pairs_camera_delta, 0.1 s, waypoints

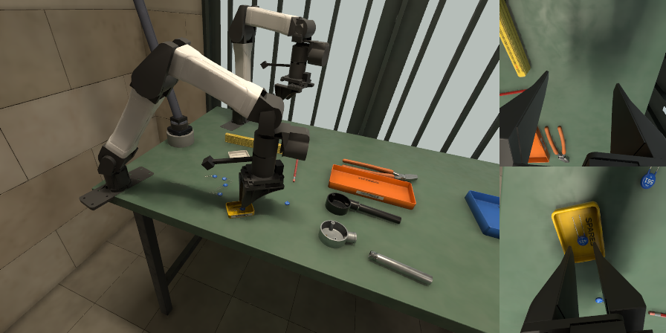R -18 90 653, -7 83 55, -24 -55 80, 24. L 128 -264 972, -5 83 55, 60 -42 69, 75. Camera 1272, 6 -83 -55

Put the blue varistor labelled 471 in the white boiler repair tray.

R: position x=+17 y=-14 z=-9 rotation rx=-0.2 ry=+1.1 rz=-0.4 | L: position x=+0 y=+0 z=+0 rotation rx=+0.2 ry=-0.4 rz=-0.4
